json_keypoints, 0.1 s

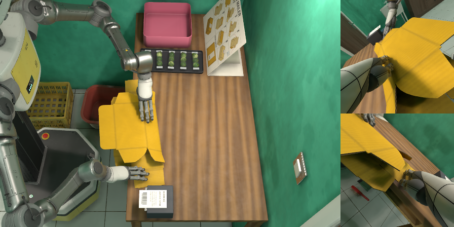R 484 -270 786, 1 -1 -100, 95 31 0, 41, tips 30 104 102, 28 154 106, 4 168 108, -19 155 107. L 550 119 829, 0 7 -100, -16 98 7, 39, tips 32 -109 96, 27 -160 98, 2 -168 107, -19 -156 105. Base. Camera 668 -899 2418, 1 52 -85, 100 4 4
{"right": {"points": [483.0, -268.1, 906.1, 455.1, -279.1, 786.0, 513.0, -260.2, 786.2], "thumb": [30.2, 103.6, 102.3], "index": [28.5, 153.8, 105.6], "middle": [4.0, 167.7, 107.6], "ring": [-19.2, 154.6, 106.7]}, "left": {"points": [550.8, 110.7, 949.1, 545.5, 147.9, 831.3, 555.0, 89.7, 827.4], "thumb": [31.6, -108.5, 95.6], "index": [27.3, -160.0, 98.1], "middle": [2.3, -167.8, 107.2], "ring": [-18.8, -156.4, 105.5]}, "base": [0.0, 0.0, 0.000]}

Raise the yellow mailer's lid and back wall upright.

{"right": {"points": [489.3, -267.4, 892.3, 457.4, -277.9, 774.8, 501.1, -263.7, 770.8], "thumb": [31.2, 105.6, 99.3], "index": [29.5, 152.8, 107.6], "middle": [6.0, 141.7, 129.5], "ring": [-17.2, 151.6, 110.7]}, "left": {"points": [550.5, 100.7, 934.9, 543.7, 149.3, 821.3, 552.5, 89.7, 811.6], "thumb": [29.6, -99.5, 106.6], "index": [33.3, -150.0, 109.1], "middle": [7.3, -163.8, 112.2]}}
